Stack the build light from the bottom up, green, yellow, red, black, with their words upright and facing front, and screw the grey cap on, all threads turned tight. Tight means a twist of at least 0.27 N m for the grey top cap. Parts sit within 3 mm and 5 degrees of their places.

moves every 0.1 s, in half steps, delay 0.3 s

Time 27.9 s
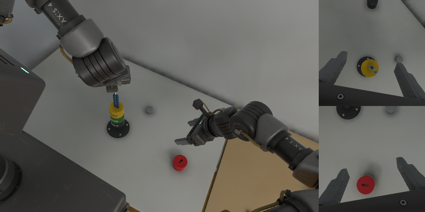C554 R541678346461587530562500579085e596597273 L472644377491586551598500518085e436544361

R508558457480562490500 L423538601500564500500
R506560466483548493500 L426552597500564500500
R503560476488534497500 L430560592500564500500
R501556488494518498500 L437566582502562501500
R501546496 L445564569502556501500
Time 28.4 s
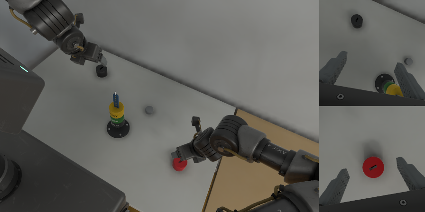C554 R543691334489595530594500534085e595598279 L453646402517586547594500467085e394553387

R501528498 L458552552502544501500
R501512498500500500500 L471536537502530501500e437566496
L487518517502516501500
L495506505
hold
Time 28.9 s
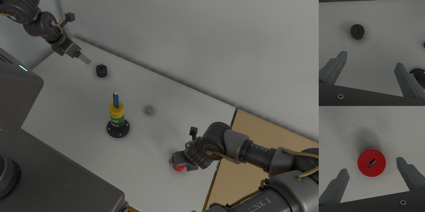C554 R543703331495597526598500519085e594606285 L439661422537587534568500427085e355581394

hold
hold
R499512504e495500511
R498526508e496516513
R498538508e498528516
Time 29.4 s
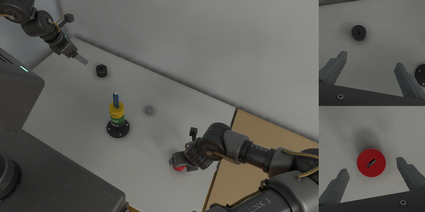C554 R544703330495596526598500519085e594606285 L437664424539586532563500422085e351586394

R498538508500500500486
R498536506 L500502500
R498524508
R497514503
hold
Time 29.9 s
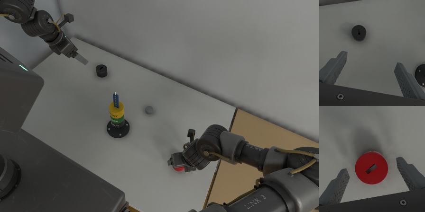C554 R543710332495597526598500519085e593612288 L437664424539586532563500422085e351586394

hold
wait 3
R500500500500500500460
R500500500500500500460
R500500500500500500460
R500500500500500500460
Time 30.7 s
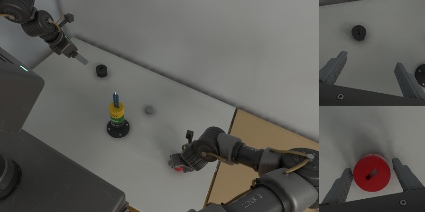C554 R543713333495597526598500519071e592613289 L437664424539586532563500422085e351586394

R500500500500500500460
R500500500500500500490
R500490500500500500490
R500470500500500500490
R495442505500498500500
R483414510500492500500
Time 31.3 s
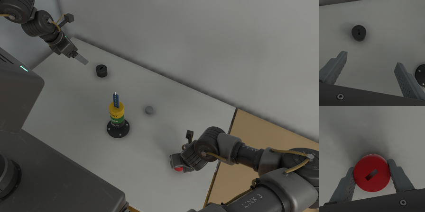C554 R543713333495597526598500519054e592613289 L437664424539586532563500422085e351586394

R470400516500478500500
R455398525500460500500e477416521
R441404531498442499500
R433412539498430499500
R428416542500424500500
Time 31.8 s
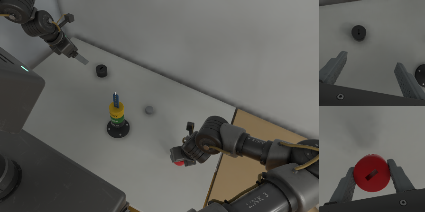C554 R540698335493596526597500525054e591602289 L437664424539586532563500422085e351586394

R426422541499424502500
R424422541499424502500e450442544
R424422541500424500500e441440547
R424422541502424501500e435440546
R424422541500424500500
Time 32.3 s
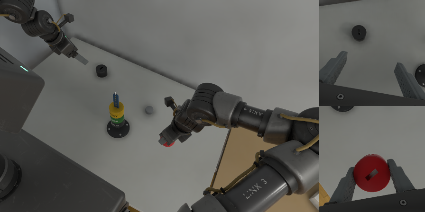C554 R524676344481597517567500574054e583585298 L437664424539586532563500422085e351586394

R426422541500424500500
R428424542500424500500
R425432543499424502500
R418444547499426502500
R413464550502432501500
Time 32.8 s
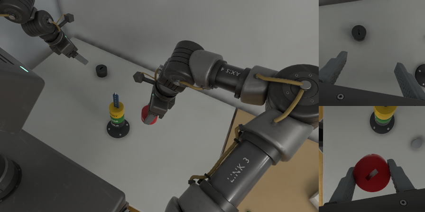C554 R505657354474597502508500600054e566570310 L437664424539586532563500422085e351586394

R412488552502444501500
R425506545500462500500
R441514537500480500500
R464512523502492501500
hold
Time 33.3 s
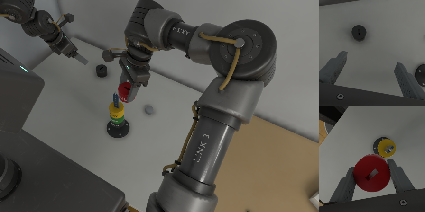C554 R485645366477597487451500587054e539562323 L437664424539586532563500422085e351586394

hold
R502500499
hold
hold
R500504500
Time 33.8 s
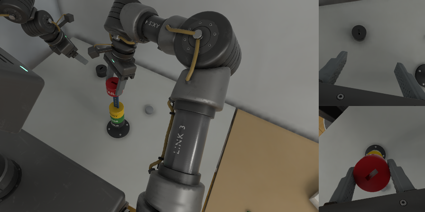C554 R476647371478597485443500582054e528563328 L437664424539586532563500422085e351586394

R501508498
R501512498
R501512498
R500512500
R500512500
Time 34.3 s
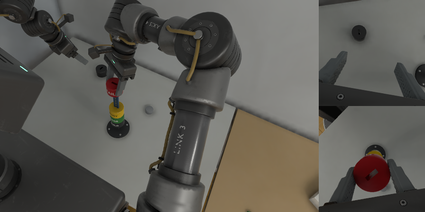C554 R476648371478597485443500582054e528564328 L437664424539586532563500422085e351586394

R500512500
R500512500
R501512498
R501512498
R500512500
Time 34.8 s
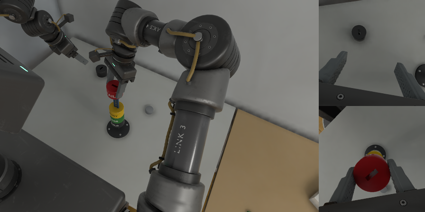C554 R476652371478597485443500582054e528566329 L437664424539586532563500422085e351586394

R500510500
R500506500
hold
hold
hold
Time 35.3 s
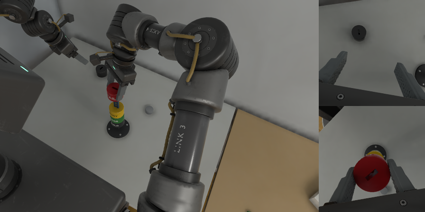C554 R477654371479597485443500582054e528568330 L437664424539586532563500422085e351586394

R500514500
R500532500
R500552500
R500562500
R500560500
R501550498
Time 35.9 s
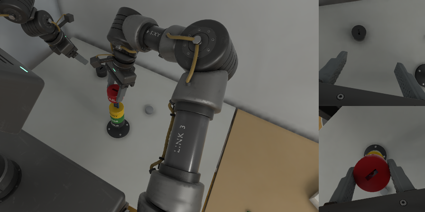C554 R477658371478597485443500582054e529570331 L437664424539586532563500422085e351586394

R501532498
R499520498500502500530
R500510500
hold
hold
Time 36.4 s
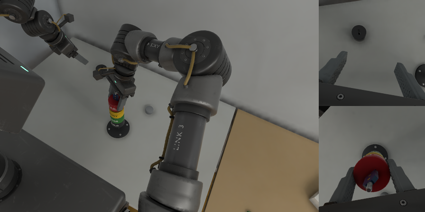C554 R477670371478596485443500582054e530578334 L437664424539586532563500422085e351586394

hold
hold
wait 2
R504480501 L505510510498500501500
R511458505 L510524522495500505500
R524430509 L516544538491498510500
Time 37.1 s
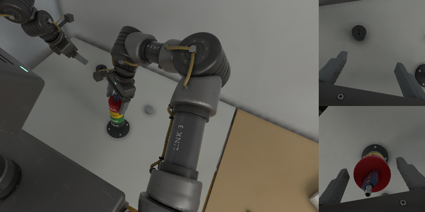C554 R477672371478596485444500583084e530579335 L437664424539586532563500422085e351586394

R543418508500502500500 L521558550490498514500
R575436501500512500500 L527572564489498516500
R601470487498524499500 L530580571487496517500e591542539
R616502479498544499500 L532588571487496517500
R616514479500560500500 L529590565487496515500
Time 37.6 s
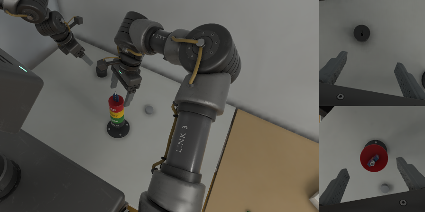C554 R482658372478597486444499583084e532571331 L440673432532591526563500423085e360588398

R615520477500572500500 L524588553490498512500
R615520477500576500500 L518582540496498507500
R613520476500576500500 L510566524
R610520478500576500500e585522429 L505548512
R606518480500572500500 L503526505500500500500
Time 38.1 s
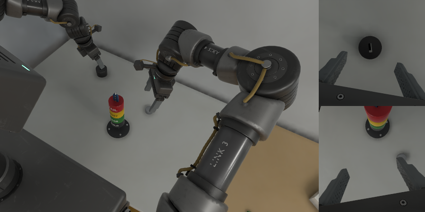C554 R513660367474596498494500600084e562573315 L447697449520597517565500424085e386602407

R595516481500568500500
R575512486498552499500
R553508490498534499500
R526504495501516498500
R509502498
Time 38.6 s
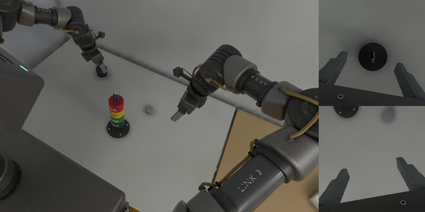C554 R536664363476596513547500588084e578578301 L448703450519597517566500424085e390607407

hold
hold
hold
L504512501
L507526504
L509536505
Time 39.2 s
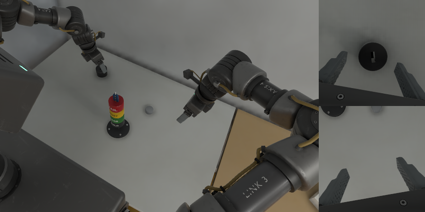C554 R541665362479597515556500583084e581579297 L448703450519597517566500425085e389607407

L509538507500500500486
L507534506
L505526504
L502514501
hold
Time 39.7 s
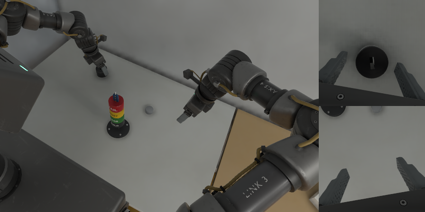C554 R541665362479597515556500583084e581579297 L450709451519597517566500425079e393611407

hold
L500498500
hold
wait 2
L500500500500500500460
L500500500500500500460
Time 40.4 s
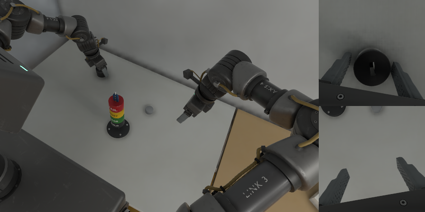C554 R541665362479597515556500583084e581579297 L450713452520597517566500425071e394614407

L500500500500500500460
L500500500500500500460
L500500500500500500490
L500500500500500500490
L501488498500500500490
L501470498
L502440492
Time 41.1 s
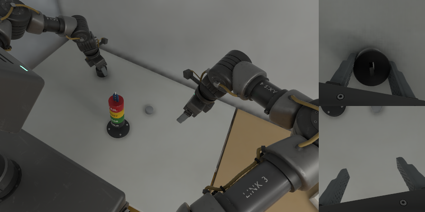C554 R541665362479597515556500583084e581579297 L450713452520597517566500425054e394614407

L508414479
L515394463
L521390441e484420491
L529396421
L533404407
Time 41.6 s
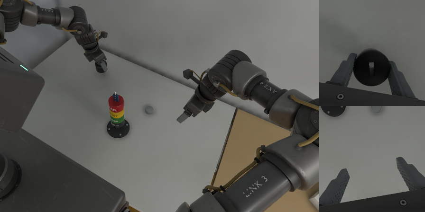C554 R541665362479597515556500583084e581579297 L452697448520597517566500425054e390604407

L533414406499490502500
L532422411500478500500
L529430419498460499500
L528434423498442499500
L526436424498428501500e570432474
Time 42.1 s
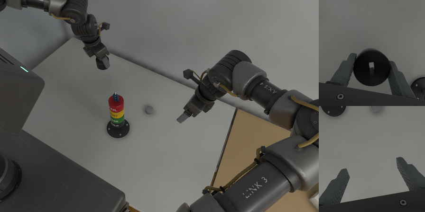C554 R541664362479597515556500583084e581579297 L458676430519596518569500427054e389590405

L525438426499424502500e579416462
L523436426499424502500e584402447
L524436424499424502500e583402434
L522438423500422500500e578414433
L523442419498422499500e574426430
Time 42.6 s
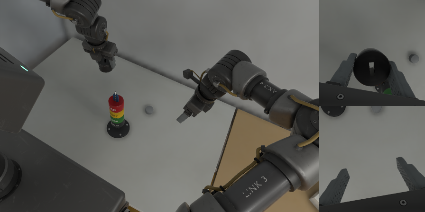C554 R541665362479597515556500583084e581579297 L465660411507597525596500472054e401575399

L524452415498424499500e571442433
L528466410498424499500e572452431
L528484410500428500500e568474443
L528500417500436500500e562490457
L523512427498452499500e552496465
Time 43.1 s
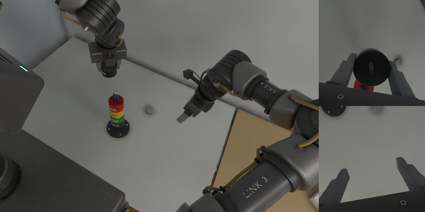C554 R541665362479597515556500583084e581579297 L471646389489597523591500543054e423552380

L518514443498472499500e540494470
L511512462498488499500
hold
L501502496
hold
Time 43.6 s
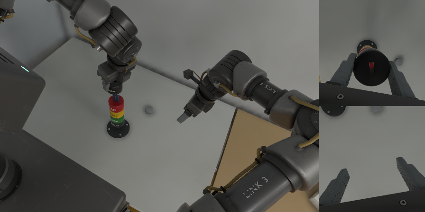C554 R541665362479597515556500583084e581579297 L476647373482597518570500571054e434550372

hold
hold
L500504500
L500508500
L500512500
L500512500
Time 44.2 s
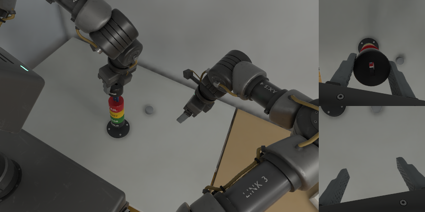C554 R541665362479597515556500583084e581579297 L477648372482597518570500571054e435551371

L500512500
L498512499
L498512499
L500512500
L500512500
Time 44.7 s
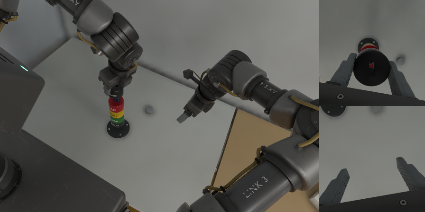C554 R541665362479597515556500583084e581579297 L477650372482597518570500571054e436552372

L500512500
L500512500
L500510500
L500506500
hold
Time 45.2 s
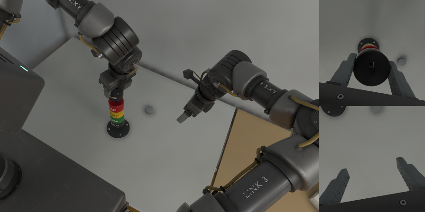C554 R541665362479597515556500583084e581579297 L477653372482597518570500571054e437554373

hold
hold
L498518499
L498534499
L500538500
L501528498500502500530
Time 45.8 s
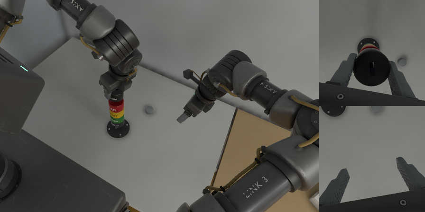C554 R541665362479597515556500583084e581579297 L477655372482597518570500571054e438555374

L501516498
L499506498500500500500
hold
hold
hold
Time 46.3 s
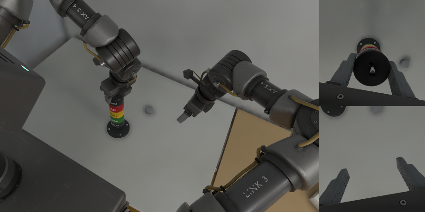C554 R541665362479597515556500583084e581579297 L477662372482597518571500571054e440560376

hold
hold
hold
hold
L502482499
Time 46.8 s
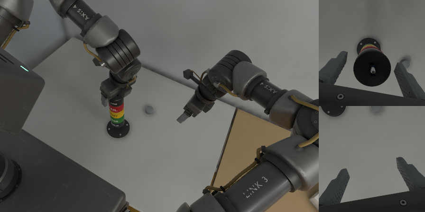C554 R541665362479597515556500583084e581579297 L477662372482597518570500571084e440560376

L506460493e491470479
L509428490500498500500e485452466
L514412494500494500500e481448463
L540420522499480498500e498468470
L565450550495466495500e526500481
L583490567494448492500
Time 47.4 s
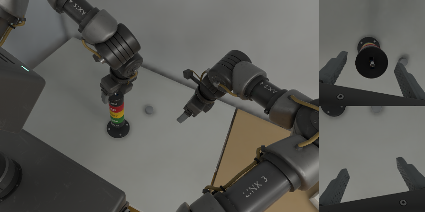C554 R541665362479597515556500583084e581580297 L478655371482597518570500571084e439555372

L584526570495436490484
L574564561495428490500
L561588549497428489500
L546606536499426487500
L539614530502426486500
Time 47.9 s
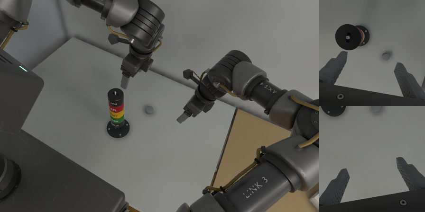C554 R541665362479597515556500583084e581579297 L493645382482598508543500590084e445557369

L534618526504426487500
L532620526504428487500
L531620523506430487500e506598529
L527620522505432489500e504596522
L522614517505446491500e510588509
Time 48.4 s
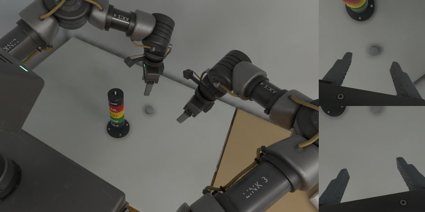C554 R541665362479597515556500583084e581579297 L506672392491600498476500597068e454587380

L516608511504462493500e509586505
L509584505503480497500
L504562501502492499500
L500532500
L500512500
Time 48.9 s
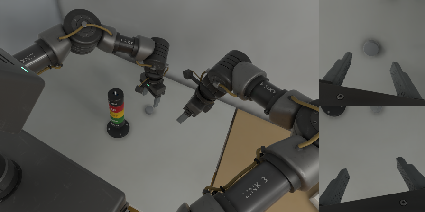C554 R541665362479597515556500583084e581580297 L511698396499600499437500578068e456605383

hold
hold
L500514500
L500528500
L499538498
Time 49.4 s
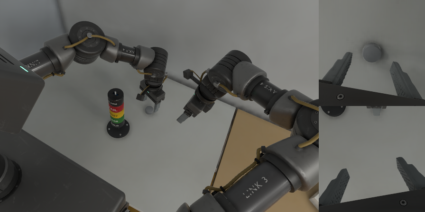C554 R541665362479597515556500583084e581579297 L512706397500600500434500576068e457611382

L498540499500500500487
L500536500
L501528498
L501514498
hold
